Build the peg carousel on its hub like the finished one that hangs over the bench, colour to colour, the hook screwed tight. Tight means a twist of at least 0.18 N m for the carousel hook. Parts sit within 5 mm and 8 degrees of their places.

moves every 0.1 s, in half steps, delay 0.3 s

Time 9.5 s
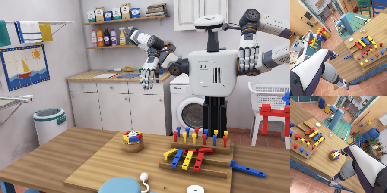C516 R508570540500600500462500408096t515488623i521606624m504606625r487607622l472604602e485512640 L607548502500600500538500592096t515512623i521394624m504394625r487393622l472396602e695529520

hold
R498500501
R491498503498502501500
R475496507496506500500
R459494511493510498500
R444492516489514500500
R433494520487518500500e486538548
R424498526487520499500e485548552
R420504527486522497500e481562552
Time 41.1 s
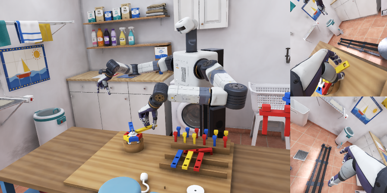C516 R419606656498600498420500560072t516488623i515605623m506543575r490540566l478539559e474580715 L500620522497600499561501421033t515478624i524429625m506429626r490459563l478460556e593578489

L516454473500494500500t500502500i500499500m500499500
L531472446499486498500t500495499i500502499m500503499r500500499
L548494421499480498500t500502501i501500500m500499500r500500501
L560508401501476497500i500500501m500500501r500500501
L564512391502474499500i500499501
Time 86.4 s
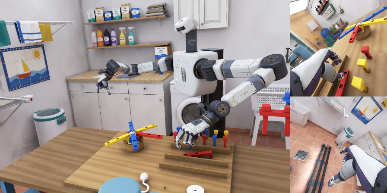C516 R419606656498600498420500560072t516488623i515605623m506543575r490540566l478539559e474580715 L536627475470595493589530534033t515477624i524429625m506429625r490460566l479461559e644555507

L508498497505484496500
L510498498505484496500
L520492497512460493500
L538488493524428489500
L549484488530410489500
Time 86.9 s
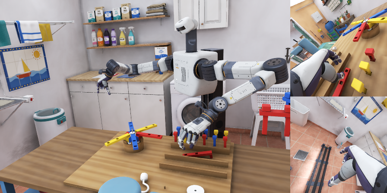C516 R419606656498600498420500560072t516488623i515605623m506543575r490540566l478539559e474580715 L538627475474596493584526548033t515477624i524429625m506429625r490460566l479461559e647559509

L551484488531408493500
L539490490525428497500e495514493
L527498492517450500500e492510495
L516510496511474500500
L506520500
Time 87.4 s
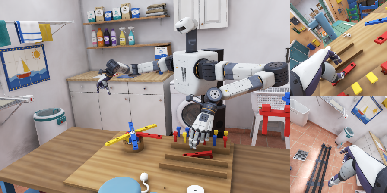C516 R419606656498600497420500560072t516488623i515605623m506543575r490540566l478539559e474580715 L548624473483599500542507590033t515477624i524429625m506429625r490460566l479461559e648563510

L500516500
hold
L500502500
hold
hold
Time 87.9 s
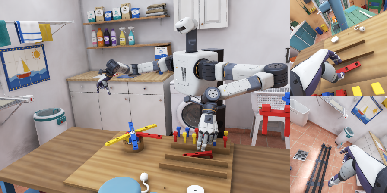C516 R419606656498600498420500560072t516488623i515605623m506543575r490540566l478539559e474580715 L552626472482598505520499598033t515477624i524429625m506429625r490460566l479461559e647564509

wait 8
L500508500
L500518500499498498500
L500530500
L500536500502500499500t500494500i500504500m500505500
L502534499
L503526501t500494500i500504500m500505500
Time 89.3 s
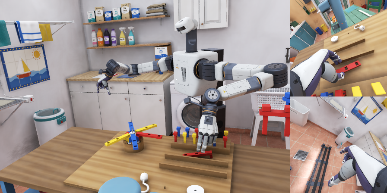C516 R419606656498600498420500560072t516488623i515605623m506543575r490540566l478539559e474580715 L552627472483598504520499598033t515477624i524429625m506429625r490460566l479461559e646564508

L501514502t500495500i500504500m500505500
Lt500496500i500504500m500505500
Lt500496500i500504500m500505500
Lt500501500i500504500m500499500
Lt500497499i499500500m500501499
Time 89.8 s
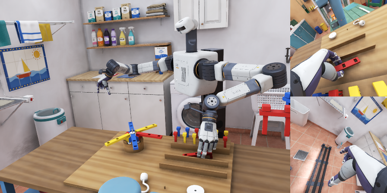C516 R419606656498600498420500560072t516488623i515605623m506543575r490540566l478539559e474580715 L552635472483598505520498598021t515470625i524434625m506435625r490460566l479461559e645563507

L500498500t501490497i499502499m500504498r500500499l500500499
L500484500t502484495i499505498m500508497r500500497l500500497
L494464502t502482494i499508497m499509496l501500497
L476444509m499509497r500500497
L450430521501502502500t501484495i499508498r500500497l501499498
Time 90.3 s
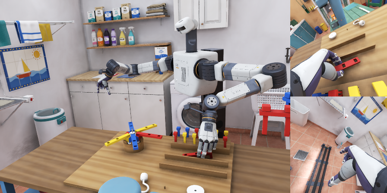C516 R419606656498600498420500560072t516488623i515605623m506543575r490540566l478539559e474580715 L552635472483598505520498598018t515469624i523436625m506436625r490460566l479461559e645563507

L417422535501506504500l501499498
L393418546500508506500r500500497l500500498
L377416554501508508500r500500497l500500498
L375420554503508508500
L373436555503508508500r500499497l500499498
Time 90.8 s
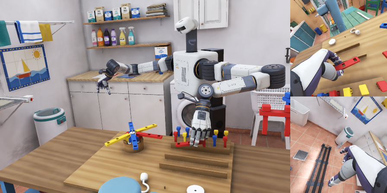C516 R419606656498600498420500560072t516488623i515605623m506543575r490540566l478539559e474580715 L543620476482598506521498598016t515468624i523437625m506437625r490460561l479460555e640564504

L373454553503508508500
Re499500498 L374478553500508506500e369490474
L373492553500508506500t500484495r500499499l500499499e370488484
L375498554501506508500e375490495
L377502554503506508500
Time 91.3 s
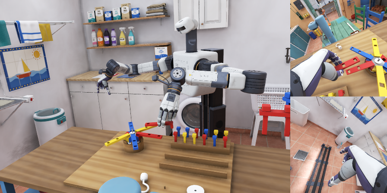C516 R419606656498600498420500560072t516488623i515605623m506543575r490540566l478539559e474580715 L510602490476597509529498596016t515468624i523437625m506437625r490459557l479460552e610565490

L377508554503508508500r499499499
L384518549501508508500
L410538539500506506500
L438554527500504504500
L469552514e473514508
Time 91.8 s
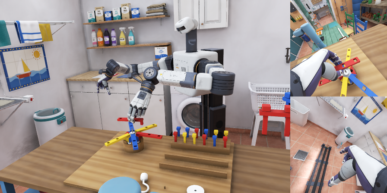C516 R419606656498600498420500560072t516488623i515605623m506543575r490540566l478539559e474580715 L480602503472595511534499594016t515468624i523437625m506437625r490458556l478459551e577563490

L489538504501500502500
L500518500
L502506499
hold
hold
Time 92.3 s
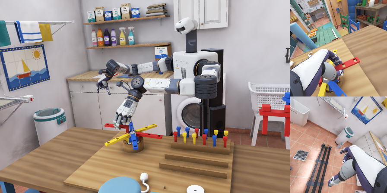C516 R419606656498600498420500560072t516488623i515605623m506543575r490540566l478539559e474581715 L462613511469594513538500593016t515468624i523437625m506437625r490458556l478459551e563567493

hold
hold
L500500500
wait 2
L499502503496500501500
L500504504492500503500
L500506504
L499508503
L497508499
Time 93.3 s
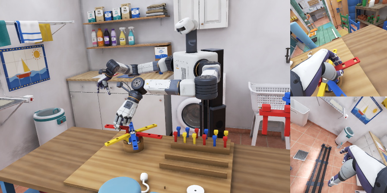C516 R419606656498600498420500560072t516488623i515605623m506543575r490540566l478539559e474581715 L462614511468594512538501593016t515468624i523437625m506437625r490458556l478459551e563567493

L499506498
L500504500
L503504501
hold
L500502500
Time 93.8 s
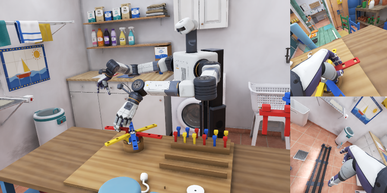C516 R419606656498600498420500560072t516488623i515605623m506543575r490540566l478539559e474581715 L462615511468594510538503593016t514468624i523437625m506437625r490458556l478459551e562568493

hold
hold
L500500500
hold
Lm500509496r500499500
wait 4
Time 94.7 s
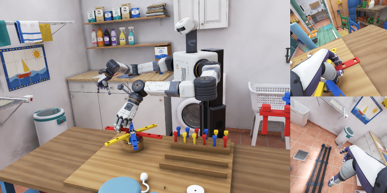C516 R419606656498600498420500560072t516488623i515605623m506543575r490540566l478539559e474581715 L462616511468594510538503593016t514468624i523437625m506437625r490458556l478459551e563569493

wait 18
L500504500
L500510500
L500514500
L500516500
L500514500
L500510500t501488497i500506498m500507497
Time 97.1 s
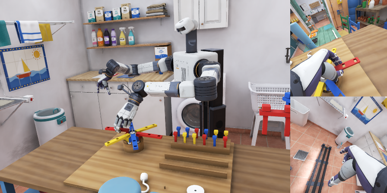C516 R419606656498600498420500560072t516488623i515605623m506543575r490540566l478539559e474581715 L462617511468594510538503593016t514468624i523437625m506437625r490457556l478459551e563569493

Lt500496499i500502499m500503499
Lt500501500i500499500m500499500
Lt500503500i499496500m500496500
Lt500504500i500495500m500495500
Lt500507500i500493500m500493500r500502503l500500503
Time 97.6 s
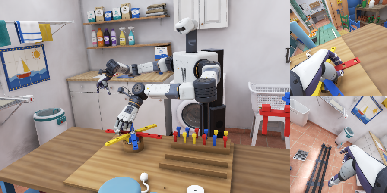C516 R419606656498600498420500560072t516488623i515605623m506543575r490540566l478539559e474581715 L462620511468594510538503593017t514469624i524437625m507437625r490457556l478459551e562570493

Li500496500m500495500r500503504l500501503
Lt501503500r500502506l501502506
Lt501501500
Ll500500503
L500498500r500500502l500500502
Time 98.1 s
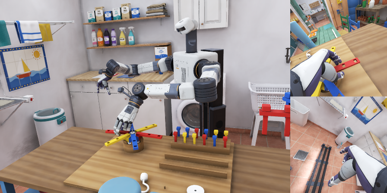C516 R419606656498600498420500560072t516488623i515605623m506543575r490540566l478539559e474581715 L462620511468594510538503593031t514476624i523430625m507430625r490459559l478459553e562570493

L500486500r500500502
L500472500r500500502
L500464500r500500502l501500501
L500466500
L500478500
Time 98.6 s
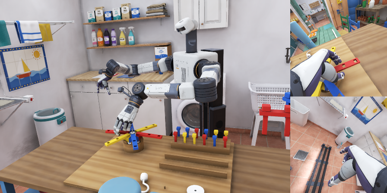C516 R419606656498600498420500560072t516488623i515605623m506543575r490540566l478539559e474581715 L462620511468594510538503593033t515477624i523430625m507429625r490460564l478460558e562570493

hold
hold
hold
Li500499501
Lt500506501i500491502m499507497
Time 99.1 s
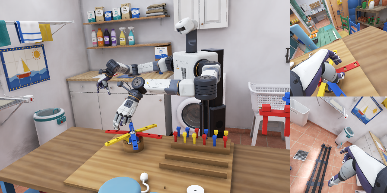C516 R419606656498600498420500560072t516488623i515605623m506543575r490540566l478539559e474581715 L462612511468594510538503593033t515477624i523430625m507429625r490460566l479460559e563568493

Lt500518502i497479502m498519482
Lt500528500i496471499m499526463
Lt500528497i494475496m501518457
Li494486496m501506473
Lm501502489
Lm500500495
hold
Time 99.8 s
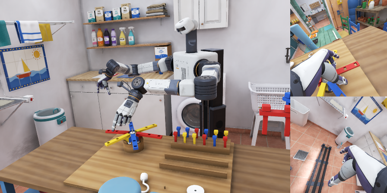C516 R419606656498600498420500560072t516488623i515605623m506543575r490540566l478539559e474581715 L462612511468594510538503593061t515504625i519400626m505456588r490460566l479460559e563568493

hold
L510498486497504499500t500484501i500512502
L522494468497508497500e534488488
L542488442498514494500t500490501
L559484418499518492500t500496500i500506500
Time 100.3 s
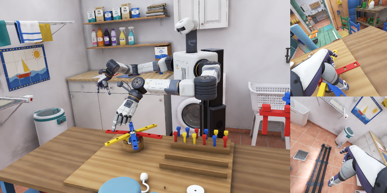C516 R419606656498600498420500560072t516488623i515605623m506543575r490540566l478539559e474581715 L462612511468594510538503593072t515512623i515395623m506456575r490460566l479460559e563568493

L572482401497522491500t500495500i500504500
L578484393495524491500t500489500i500508501m500500498r500500498l500500499e606492487
L579488390495526491500t500501500i500501500m500501500r500500501l500501500e600492495
L579494390494526489500t500503500r500500501e589496499
L580504392494526489500t500505500m500500501r500500501l500500501e577500501
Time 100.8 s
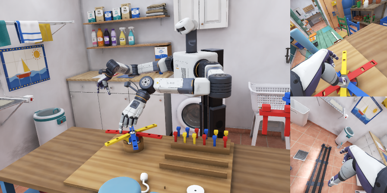C516 R419606656498600497420500560072t516488623i515605623m506543575r490540566l478539559e473581715 L474609495474596511550503587048t515496624i515409625m506456574r490460566l479460559e580566489

L577510391492526490500e565502504
L579516390492526490500e555502505
L580522392492526490500e544504505
L580524392491526493500e534504507
L579526390491526493500e523504504
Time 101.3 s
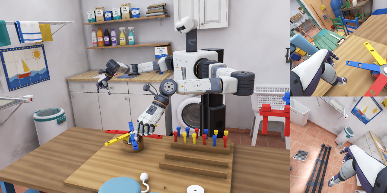C516 R419606656498600497420500560072t516488623i515605623m506543575r490540566l478539559e474580715 L495609467485598511569502573047t515495624i515410625m506456574r490460566l479461560e602565489

L579526390491526493500e510502503
L578528393489526493500e497504499
L577528397489526493500e485504495
L571526404489524493500
L555532424492518495500
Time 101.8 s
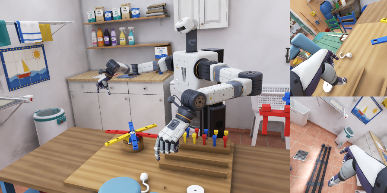C516 R419606656498600497420500560072t516488623i515605623m506543575r490540566l478539559e474580715 L516615438494600507583501555047t515495624i515410625m506456574r490460566l478461560e609566490

L537542450494512496500
L520540473
L507530491497502499500
L502516499
L500506500
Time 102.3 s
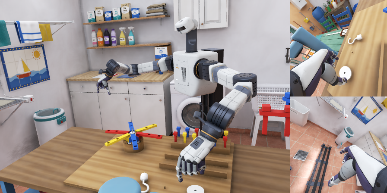C516 R419606656498600498420500560072t516488623i515605623m506543575r490540566l478539559e474580715 L532623416499600501592500539047t515495624i515410625m506456574r490460566l478461560e603568489

hold
hold
hold
hold
hold
hold
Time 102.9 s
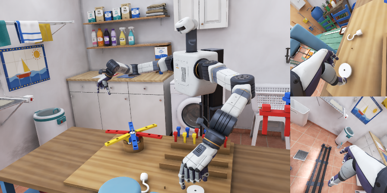C516 R419606656498600498420500560072t516488623i515605623m506543575r490540566l478539559e474580715 L533628415500600499592500539047t515495624i515410625m506456574r490460566l478461560e602569489

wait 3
L500510500
L502520499
L502530499
L500534500t500495500i500506500
L500532500
L500526500i500506500
L500514500t500496500i500505500
